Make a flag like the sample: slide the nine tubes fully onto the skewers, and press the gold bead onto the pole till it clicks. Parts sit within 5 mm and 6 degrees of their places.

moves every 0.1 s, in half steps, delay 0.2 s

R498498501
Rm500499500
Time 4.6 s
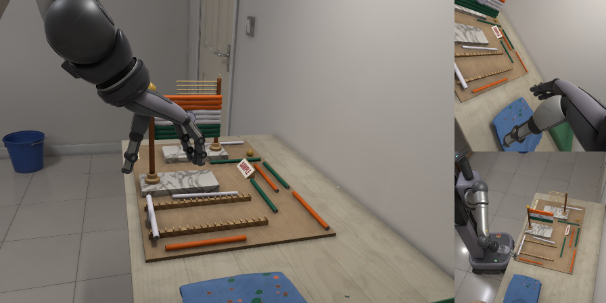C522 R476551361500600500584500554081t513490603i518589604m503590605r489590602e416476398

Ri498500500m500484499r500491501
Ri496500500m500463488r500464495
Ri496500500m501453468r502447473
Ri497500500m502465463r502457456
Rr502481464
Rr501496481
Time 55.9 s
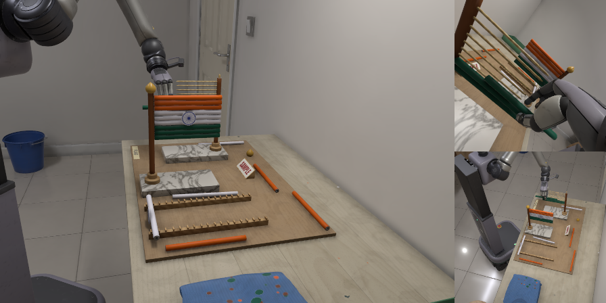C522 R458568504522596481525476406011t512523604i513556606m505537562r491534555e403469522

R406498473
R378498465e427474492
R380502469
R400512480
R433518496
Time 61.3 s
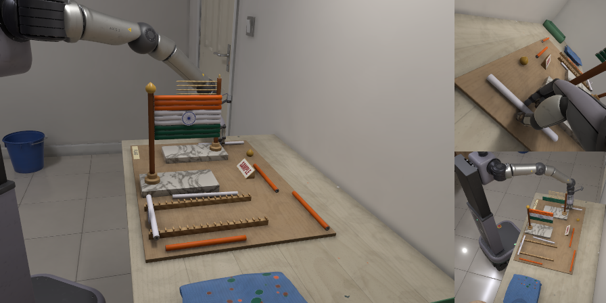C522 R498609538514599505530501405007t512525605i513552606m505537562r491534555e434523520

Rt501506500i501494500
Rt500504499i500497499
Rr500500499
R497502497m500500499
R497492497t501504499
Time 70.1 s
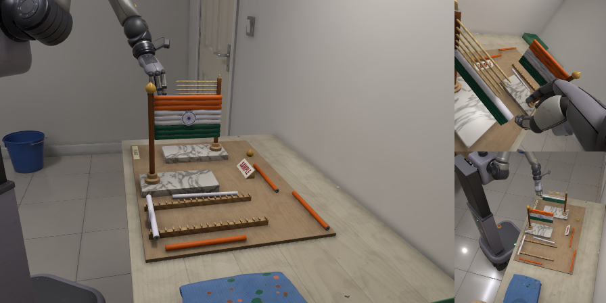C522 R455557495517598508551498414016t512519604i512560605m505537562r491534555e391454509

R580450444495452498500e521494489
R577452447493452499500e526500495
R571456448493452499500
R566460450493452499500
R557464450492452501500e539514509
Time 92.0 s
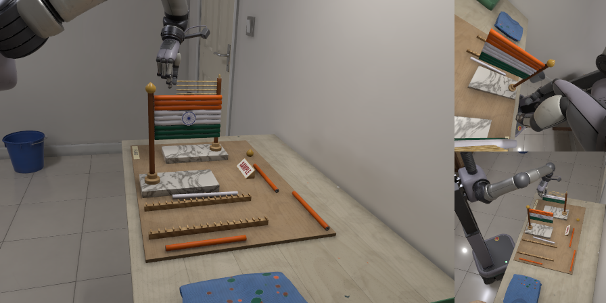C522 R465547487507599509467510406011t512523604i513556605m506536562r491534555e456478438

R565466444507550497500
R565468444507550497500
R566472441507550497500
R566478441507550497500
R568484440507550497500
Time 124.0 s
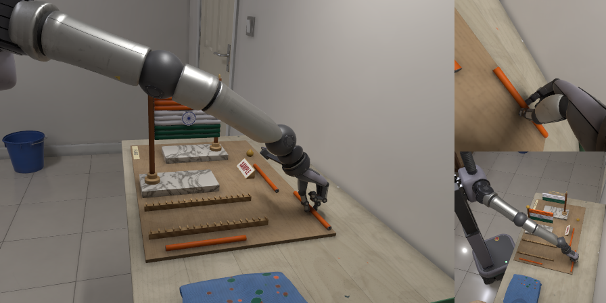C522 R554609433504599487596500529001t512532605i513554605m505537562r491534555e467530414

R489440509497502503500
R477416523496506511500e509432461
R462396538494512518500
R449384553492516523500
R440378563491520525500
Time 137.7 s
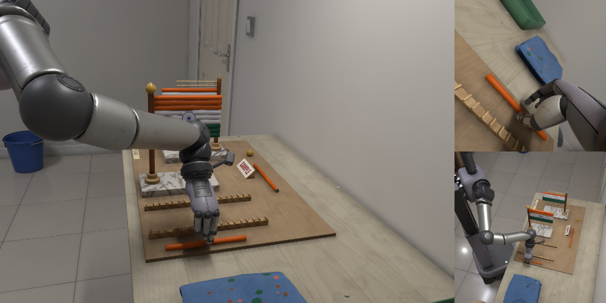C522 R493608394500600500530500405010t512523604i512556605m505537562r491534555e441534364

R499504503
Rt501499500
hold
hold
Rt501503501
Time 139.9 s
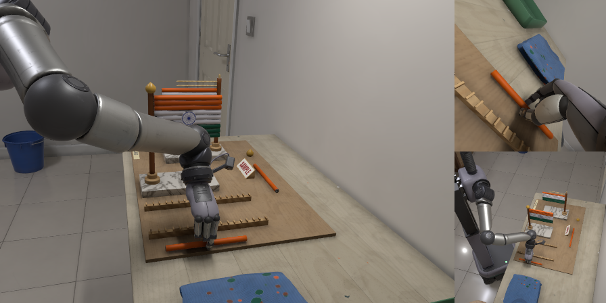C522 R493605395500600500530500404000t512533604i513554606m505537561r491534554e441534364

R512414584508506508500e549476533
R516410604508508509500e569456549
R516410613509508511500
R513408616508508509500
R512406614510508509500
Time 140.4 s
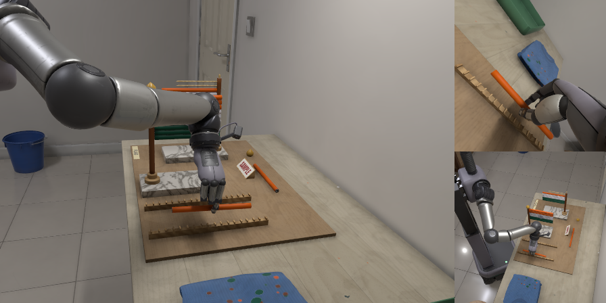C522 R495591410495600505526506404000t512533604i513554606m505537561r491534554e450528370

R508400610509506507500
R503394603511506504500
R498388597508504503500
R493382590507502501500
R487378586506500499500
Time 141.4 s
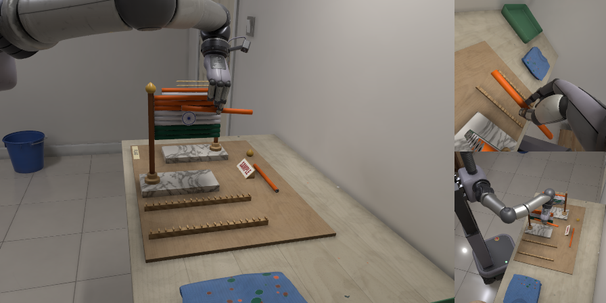C522 R493548449492599514522516404000t512533604i513554606m505537561r491534554e464494396

R417460610493496499500e470398613
R405484608491496499500
R395502604491496499500
R387514596490496498500
R378518587492496497500
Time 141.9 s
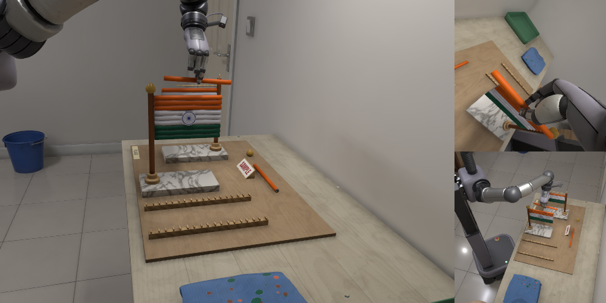C522 R477540469493599509525510404000t512533604i513554606m505537561r491534554e459475418

R373520580492498497500
R368518574494498496500
R366518568493498494500
R367522566495498493500
R375526564495498493500
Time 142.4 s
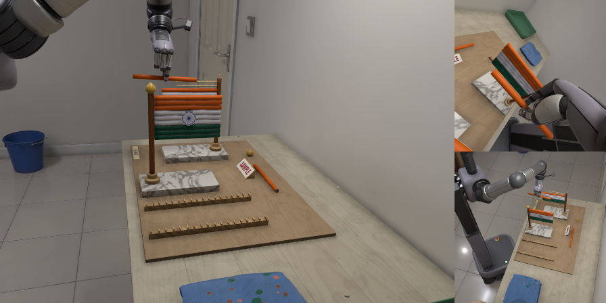C522 R450544486497600503527503404000t512533604i513554606m505537561r491534554e452471438

R411532562496500495500
R453538557496500495500
R492534543
R516524526
R518512512
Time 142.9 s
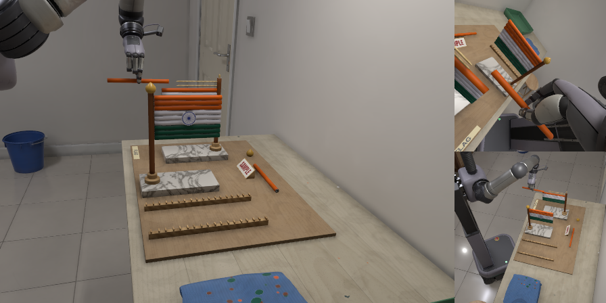C522 R437550496500600499528500404000t512533604i513554606m505537561r491534554e443474455

hold
R503500501
R500498500502500499500
hold
hold
R497500503501494497500
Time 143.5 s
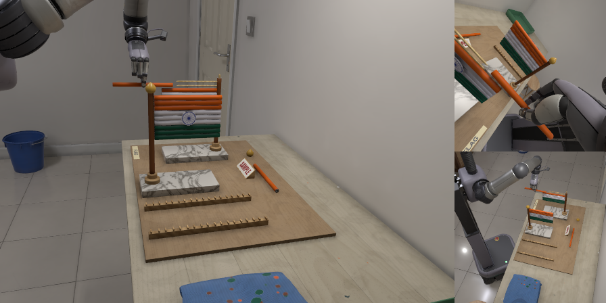C522 R439552498500600500528500404000t512533604i513554606m505537561r491534554e444476456

R495502509501490497500
R497504508
R501504506
hold
hold
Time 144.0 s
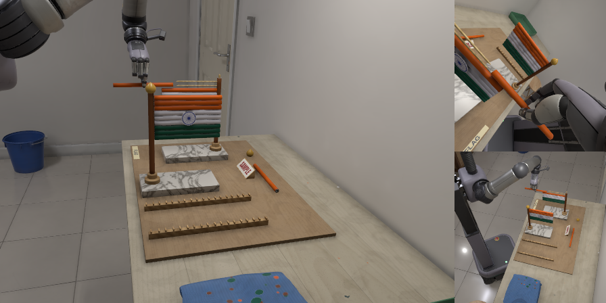C522 R439552499501600501532500405000t512533604i513554606m505537561r491534554e443476457

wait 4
R497498499
R497498497
hold
hold
hold
R496498502501498497500
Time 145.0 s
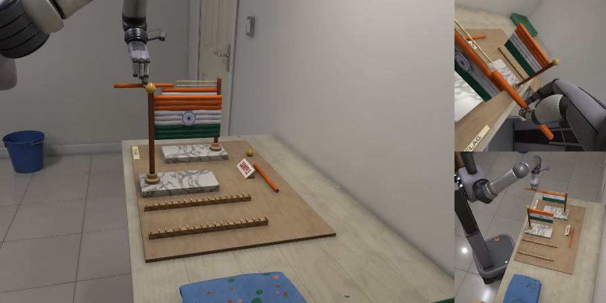C522 R440553499501600501532500405000t512533604i513554606m505537561r491534554e443476457

hold
R499500503
R503500503499500498500
R510500502
R514498503
R519498505
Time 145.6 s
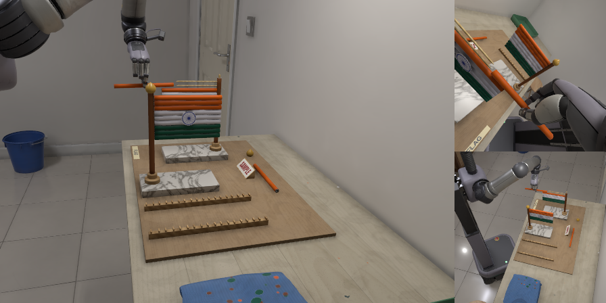C522 R440553500503600501532500405000t512533604i513554606m505537561r491534554e443476457

R527498508
R545498513
R564500518
R587500526
R602500530
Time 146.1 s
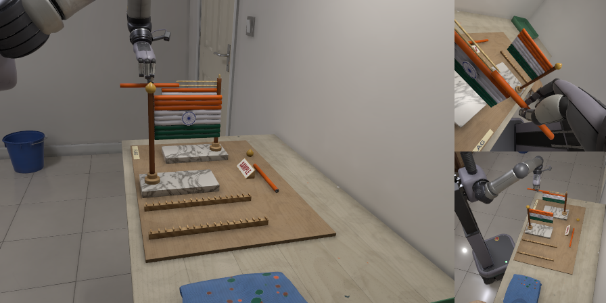C522 R447553502502600501532500405000t512533604i513554606m505537561r491534554e444478457

R607498532
R602498530
R582498524
R556498515
R532498508
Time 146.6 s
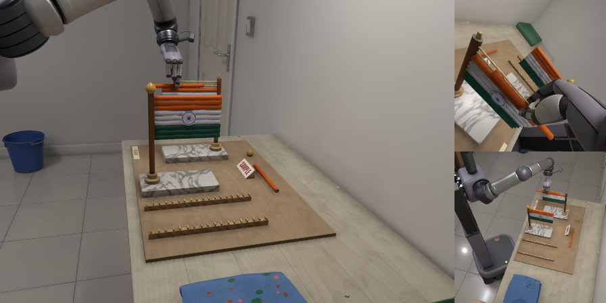C522 R465553507502600500532500405000t512533604i513554606m505537561r491534554e446485461

hold
hold
hold
hold
Rt500502500
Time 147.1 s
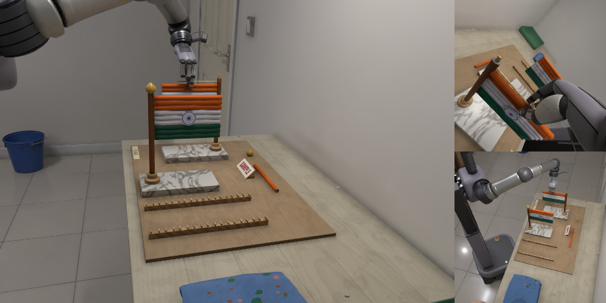C522 R471553509503600501532500405000t512533604i513554606m505537561r491534554e446487462

Rt500501500i500499500
Rt500499500i500501500
Rt500498500i500502500
Rt500496500i500504500
Rt500496500i500504500
Rt500493500i500501500m500500501r500500501
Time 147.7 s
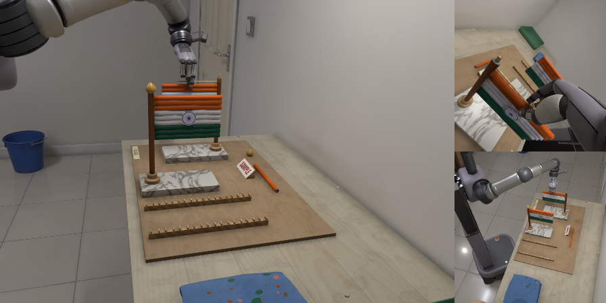C522 R471553509503600501532500405003t512530605i513556606m505537561r491534554e446487462

Ri500498500
Rm500500501
Rt501498500r500500501
R497494499
R505476496502494499500
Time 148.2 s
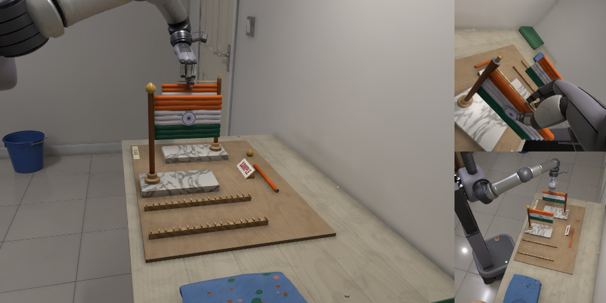C522 R471553509503600501532500405010t512524605i513557606m505537562r491534555e446487462

R518456490504488500500
R539450483507476501500
R559458475512466502500
R575480468512458502500
R583498464512454503500
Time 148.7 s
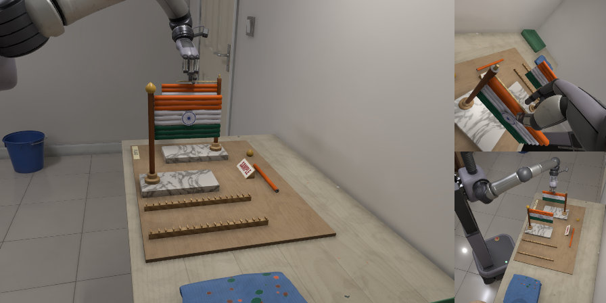C522 R476547507502600504542503409010t513523605i513556606m505537562r491534555e448483457

R586514463512452503500
R589524464512452502500
R591536463513452499500
R593546462513452499500
R595558462512452497500
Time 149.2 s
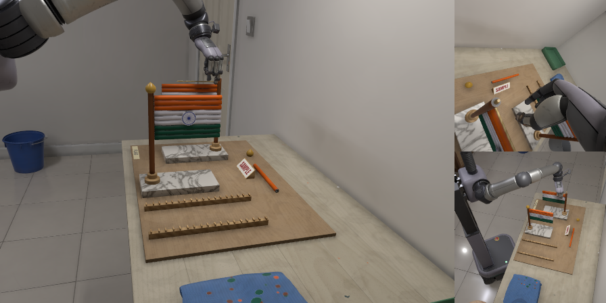C522 R492548501497599512566511425010t513523605i513556606m505537562r491534555e456482443

R596570459511452495500
R593576458512454493500
R588580458514454492500
R580580459517454493500
R576576459517454495500
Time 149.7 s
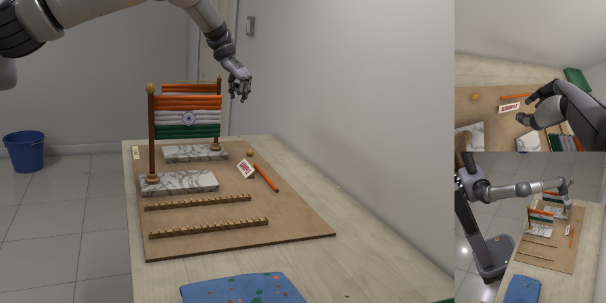C522 R511561494494598518586514451010t513523605i513556606m505537562r491534555e463489432

R568574460517454495500
R561570461518454497500
R551566461517454495500
R544562460517454495500
R532560458518456490500
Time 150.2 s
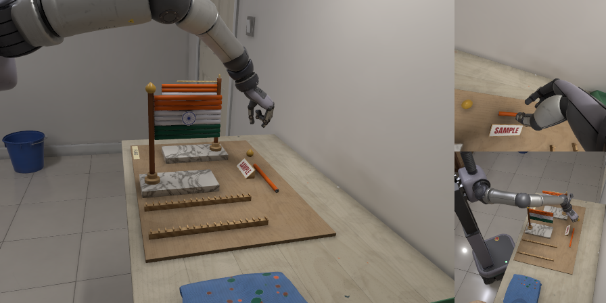C522 R527578487488595528598516486010t513523605i513556606m505537562r491534555e468500422

R525558457517456488500
R513560455517458484500
R504562455518460481500
R496566460516466482500
R493568468513474486500
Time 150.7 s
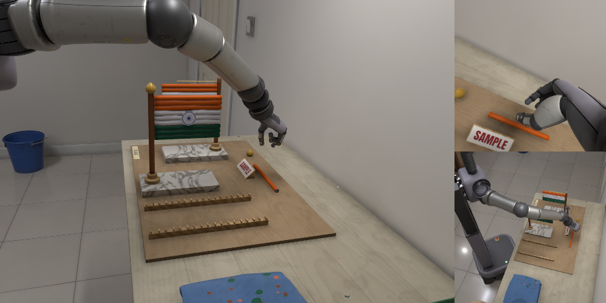C522 R532590479486593535598509517010t513523605i513556606m505537562r491534555e469509413

R493560479509484490500
R494548487506490493500
R497528493
R497514497
hold
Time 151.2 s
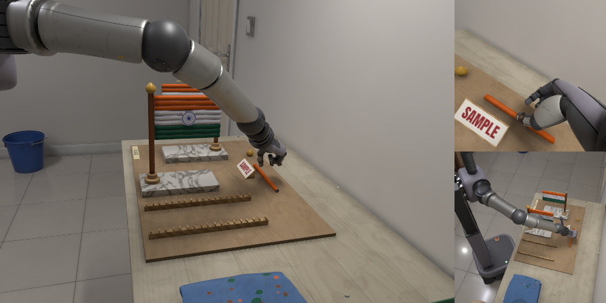C522 R531601475487591539596501529010t513523605i513556606m505537562r491534555e469519409

hold
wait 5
R496496502
hold
hold
hold
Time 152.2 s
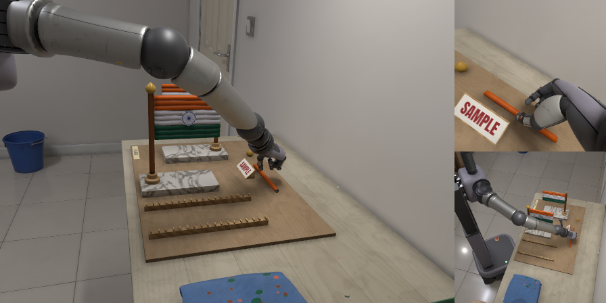C522 R531602474487591540595500530010t513523605i513556606m505537562r491534555e469519409

R496512500
R495528498497500499500
R495538498
R496540500
R496528502
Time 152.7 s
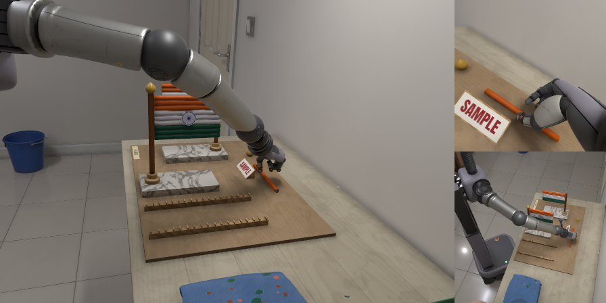C522 R531605474488591539595500530010t513523605i513556606m505537562r491534555e468521410

hold
R497504499
hold
hold
Rt499499500
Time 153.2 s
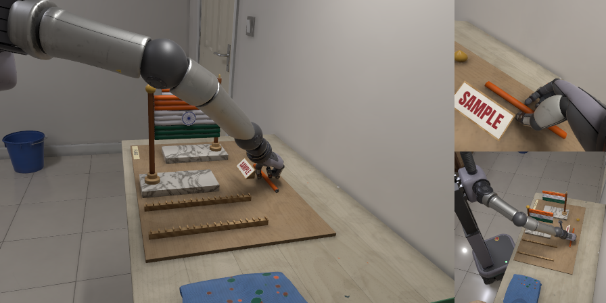C522 R531609474488591539595500530010t513523605i513556606m505537562r491534555e468525411

Rt499504500i500494500
Rt499505500
Ri501493500
Rt500506500i501492500
Ri501493500
Rt499503499
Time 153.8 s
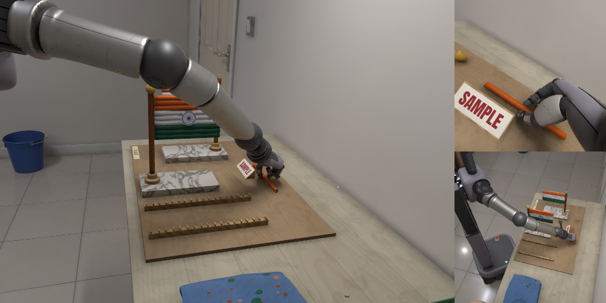C522 R531609474488591539595500530004t513527605i513550606m505537562r491534555e468525411

R498500501i500495498r500500499
R498490501i500496498m500500499
R496476502500502500500
R498454505501504502500r500500499
R498430510500508504500
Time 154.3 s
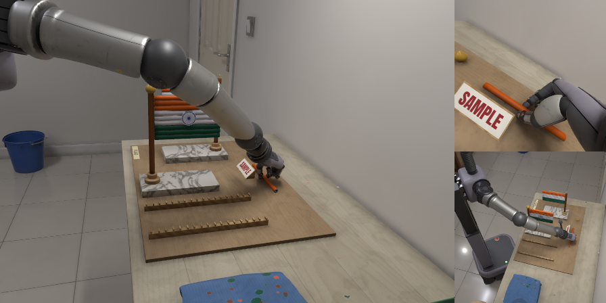C522 R531607474488591539596500529003t512526605i513547606m505537561r491534554e468524411

R500406520498518512500
R499386529496528517500e501400517
R492378536495538519500e499398522
R483376538494544518500t501504499m500500499e492396521
R468378538496546515500
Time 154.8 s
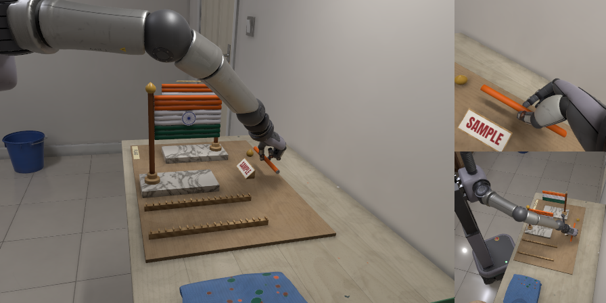C522 R530588479485591539598510515003t512527605i513547606m505537561r491534554e469508413

R453380538496548511500
R435384537494550507500
R424388535495550504500
R412392533494550501500
R402398531496550500500
